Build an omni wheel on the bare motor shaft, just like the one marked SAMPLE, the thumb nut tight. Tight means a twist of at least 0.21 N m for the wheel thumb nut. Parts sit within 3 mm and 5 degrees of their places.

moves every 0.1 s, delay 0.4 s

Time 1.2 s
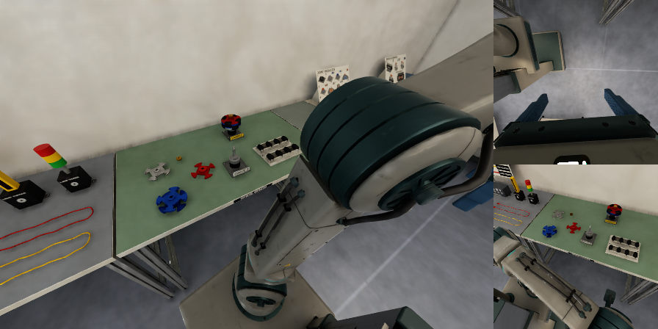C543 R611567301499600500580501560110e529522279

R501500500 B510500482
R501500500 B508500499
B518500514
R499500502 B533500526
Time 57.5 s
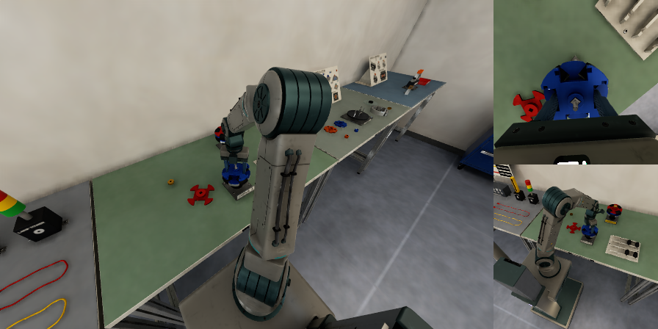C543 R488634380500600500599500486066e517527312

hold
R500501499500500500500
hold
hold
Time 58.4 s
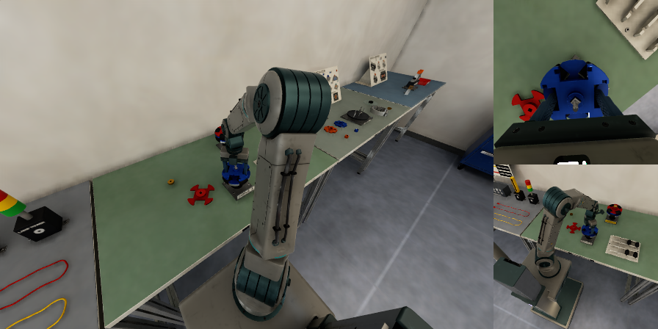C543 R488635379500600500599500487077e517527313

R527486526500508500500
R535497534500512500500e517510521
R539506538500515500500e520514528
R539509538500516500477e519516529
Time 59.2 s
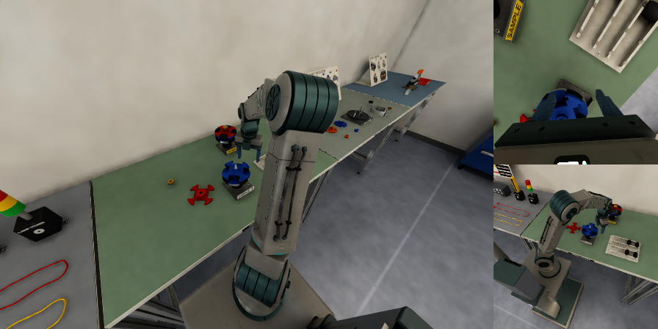C543 R504628395500600500595500468074e522530317

R538513537501516499500
R538513536501515500500
R538513536501515500500e516530528
R537513536500516500500
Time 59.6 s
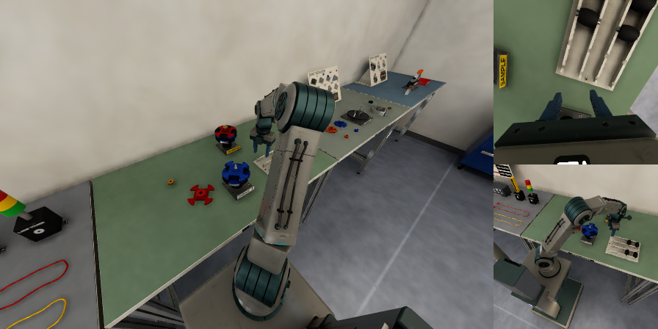C543 R520632411500600499585500447054e529538330

R534515533500515500500
R528516528501512499500
R518516517501507499500
R508514508
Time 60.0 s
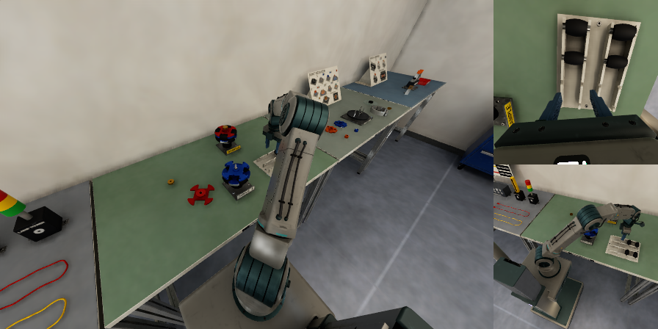C543 R536638426500600500571500429054e534549342

R502508502
hold
hold
R500500500
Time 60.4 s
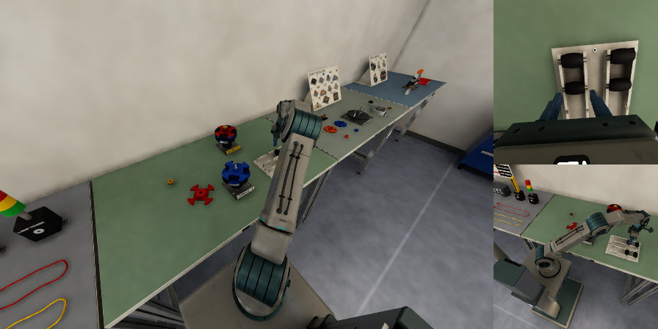C543 R546644436500600500560500420054e538561351

hold
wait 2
R499505500
R499509500
R499512500
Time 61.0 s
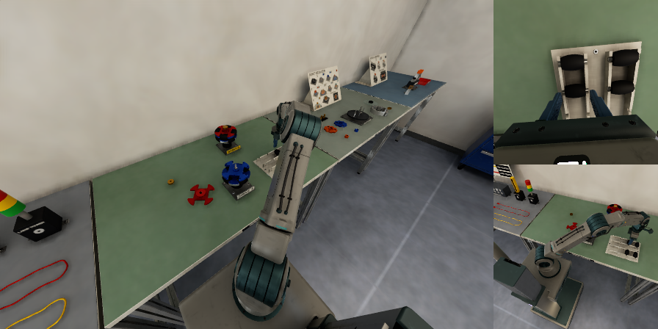C543 R546646436500600500560500420054e538562352

R500511500
hold
R500502500
hold
R500500500500501500476
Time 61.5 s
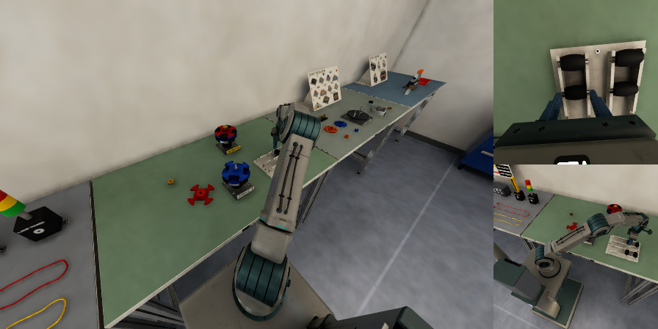C543 R546648436500600500560500420054e538563353

hold
R500500500500500500500
hold
hold
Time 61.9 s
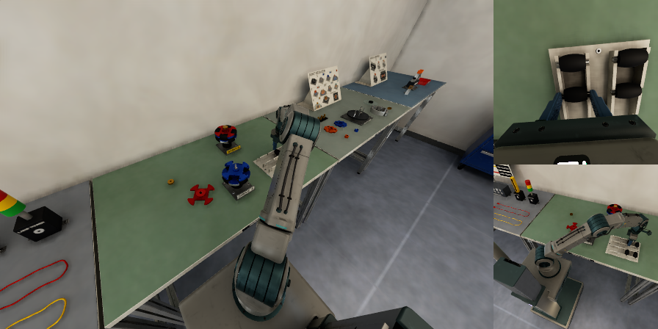C543 R546650436500600500560500420054e538564353

hold
R500493500
R499484499
R496471497
R491464493500501500500
R478466484500505500500e491473481
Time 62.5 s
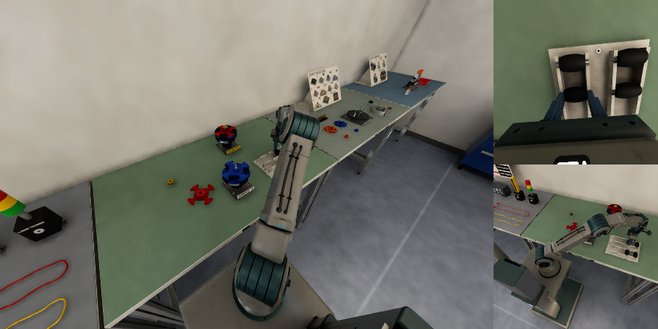C543 R546650436500600500560500420043e538564353

R466473473500509500500
R458479468500511500500
R457481467499513501500
R457483467499514501500
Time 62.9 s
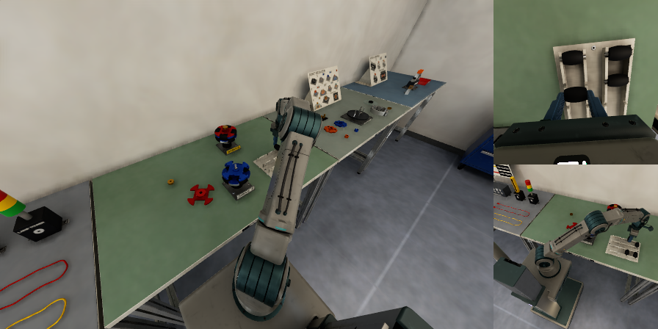C543 R543638434500600500558500419043e536559350

R457483467500514501500
R456482466500513500500
R457482467499513500500e481479472
R457483467499514500500e483481472
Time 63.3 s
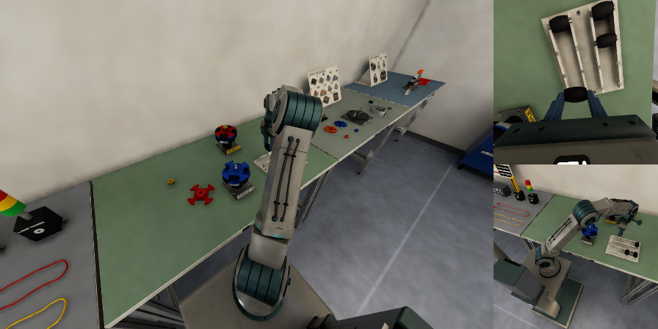C543 R527630421500600500544500410043e529545339

R457483467500514501500
R456483467500514501500
R457483467499513501500
R457487467499513500500
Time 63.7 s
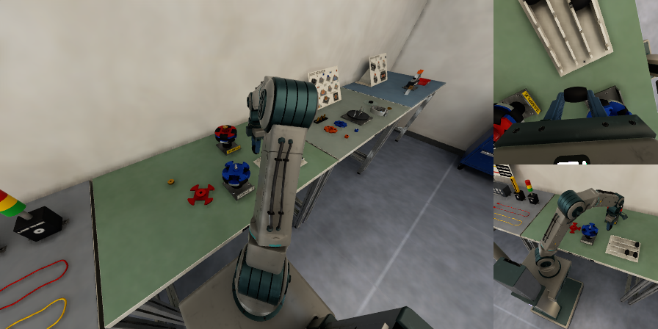C543 R509623407500600500525500403043e520534327

R457493467500513500500
R462508471500513500500
R471521478499511501500
R484524488499507501500
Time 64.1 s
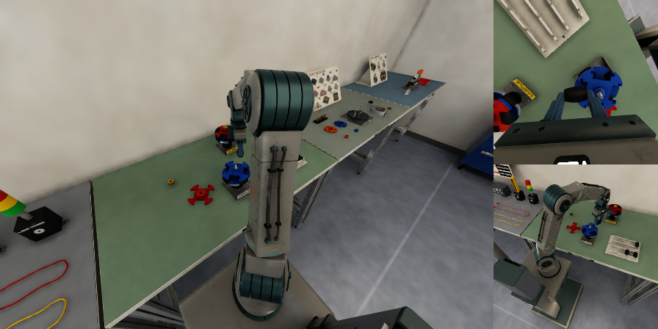C543 R491616393500600500506500400043e512528315

R494518495
R499510499500501500500
hold
hold
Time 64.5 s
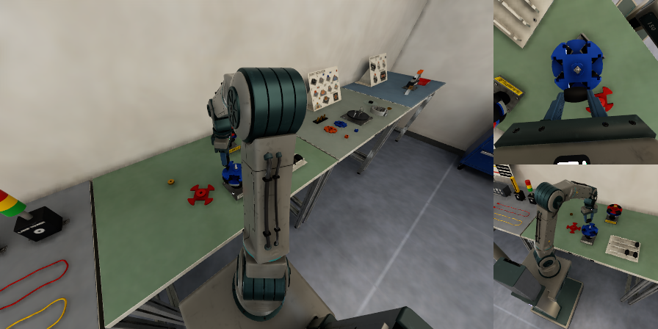C543 R477621382500600500488500401043e507525308

hold
hold
hold
R500503500
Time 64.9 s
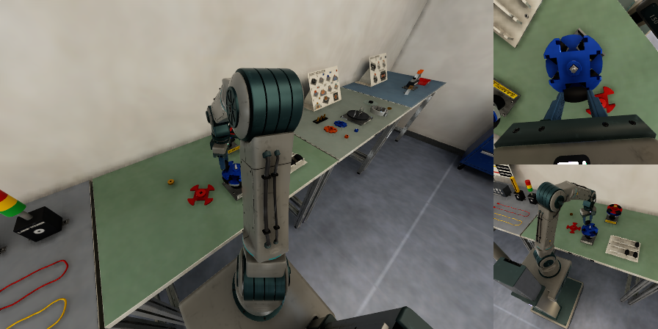C543 R476624382500600500487500401043e506526310

R500507499
R499510499
R499510500
R500510500
R500509500
R500506500
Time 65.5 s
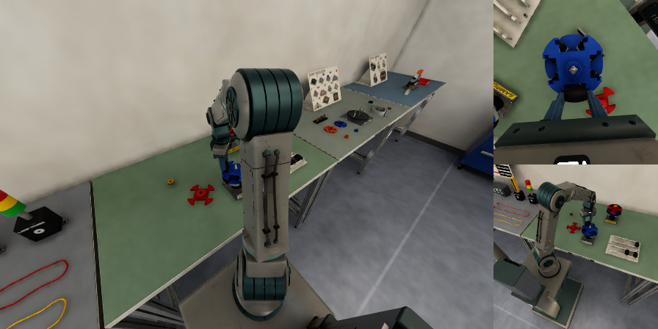C543 R476626382500600499487499401043e506526311

hold
hold
R500500500501500500511
hold
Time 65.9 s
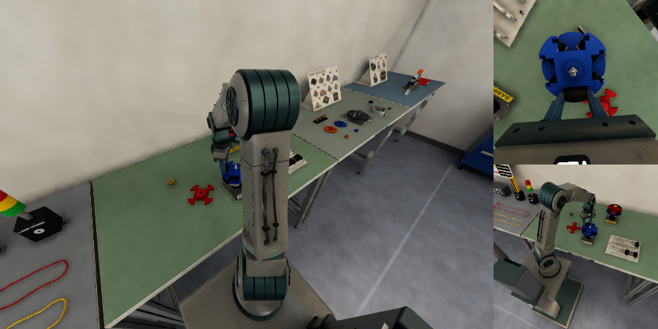C543 R476630382500600500487500401043e506527313

hold
hold
hold
hold
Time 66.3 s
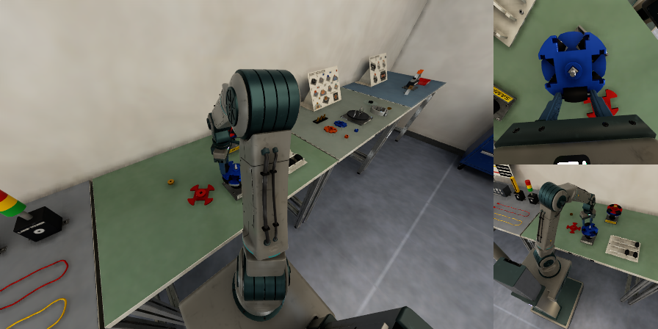C543 R476631382500600500487500401054e506527313

R500493500
R501486501
R509477504500499500500e507497492
R521474508499496500500
R536480514500492500500
R545492518500489500500
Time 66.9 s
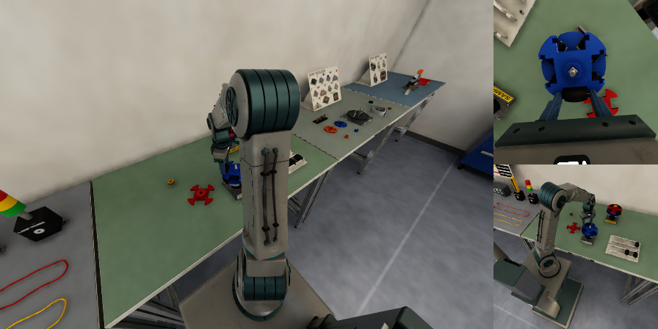C543 R476630382500600500487500401054e506527312

R550502520500487500500
R551508520500487500500
R550512520500487499500
R549514520500487499500
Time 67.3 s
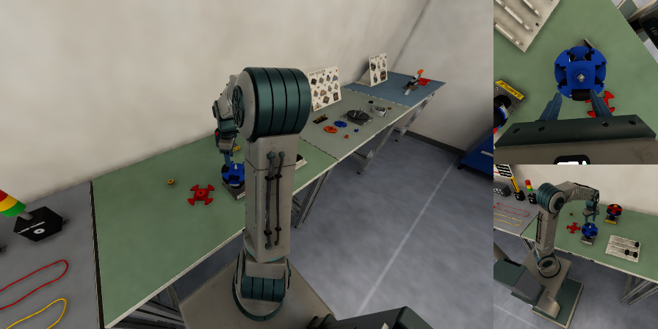C543 R484620385500600500493500400054e509526309

R550516520500487500500
R550516519500487500500e523512520
R549516519500488499500e525514520
R549516520500488499500
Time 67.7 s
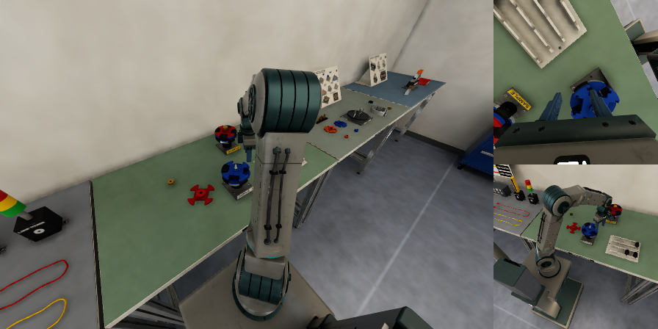C543 R504623393500600500511500401054e515528314

R549516520501487500500
R549515519501487500500
R549515519500487499500
R548516519500487499500
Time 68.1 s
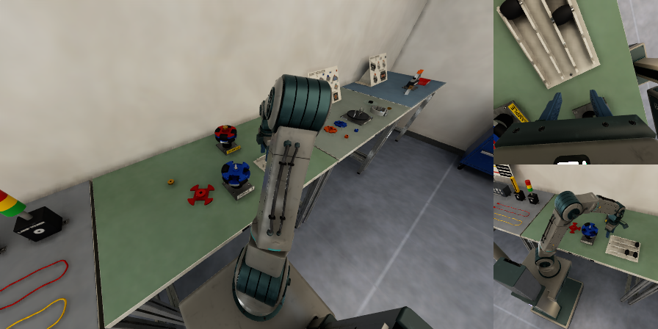C543 R525629401500600500530500404054e524533323

R543518518500488500500
R537518514501490500500
R523517509501494500500
R510515504e510510506
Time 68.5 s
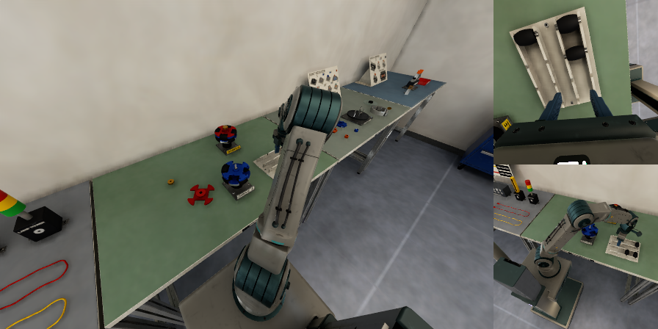C543 R545636410500600500547500412054e534540331

R502509501e505505503
R500503500500500499500e502501501
hold
hold
